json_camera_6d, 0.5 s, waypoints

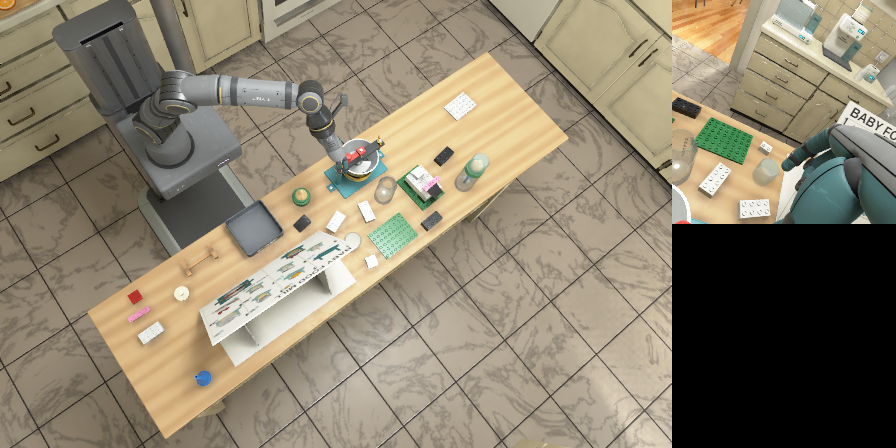R 12 -172 1373, 13 19 97, 35 91 -22, 40, tips 12 3 104, 12 75 105, 6 37 62. Base. Camera 1500, 7 -32 -95
{"arm": {"position": [0.012, -0.172, 1.373], "rotation": [0.926, -0.374, -0.047, 0.355, 0.908, -0.224], "gripper": 0.040, "thumb": [0.012, 0.003, 0.104], "index": [0.012, 0.075, 0.105], "middle": [0.006, 0.037, 0.062]}, "base": [0.000, 0.000, 0.000]}

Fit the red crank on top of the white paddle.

{"arm": {"position": [-0.004, -0.157, 1.352], "rotation": [0.939, -0.314, -0.142, 0.283, 0.937, -0.203], "gripper": 0.041, "thumb": [0.013, 0.003, 0.104], "index": [0.012, 0.075, 0.105], "middle": [0.006, 0.037, 0.061]}, "base": [0.000, 0.000, 0.000]}
